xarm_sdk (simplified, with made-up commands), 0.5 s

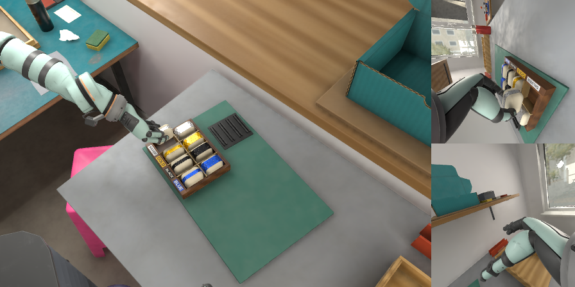R 452 -253 400, 69 56 -45, 67 -73 12, 81, tips 13 -10 103, 18 89 104, 3 90 105. L 486 255 85, 67 11 -73, -16 99 0, 17, tips 13 -18 104, 13 -59 105, 5 -36 57. Base. Camera 406 -331 863, 20 52 -83, 90 -43 -6
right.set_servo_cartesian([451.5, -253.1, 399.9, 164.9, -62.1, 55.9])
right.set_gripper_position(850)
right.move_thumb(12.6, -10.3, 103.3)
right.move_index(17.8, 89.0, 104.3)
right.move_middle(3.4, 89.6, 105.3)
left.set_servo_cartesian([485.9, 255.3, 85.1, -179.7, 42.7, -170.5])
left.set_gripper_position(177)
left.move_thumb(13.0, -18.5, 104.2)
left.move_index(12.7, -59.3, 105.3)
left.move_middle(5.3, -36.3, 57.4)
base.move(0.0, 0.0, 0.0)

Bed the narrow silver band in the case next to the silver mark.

right.set_servo_cartesian([451.6, -253.1, 399.9, 164.8, -62.2, 56.0])
left.set_servo_cartesian([485.8, 256.6, 63.9, -179.1, 42.7, -170.6])
left.set_gripper_position(23)
left.move_thumb(12.9, -22.5, 103.5)
left.move_index(13.1, -54.9, 104.6)
left.move_middle(5.3, -36.4, 57.3)
base.move(0.1, -0.1, 0.0)
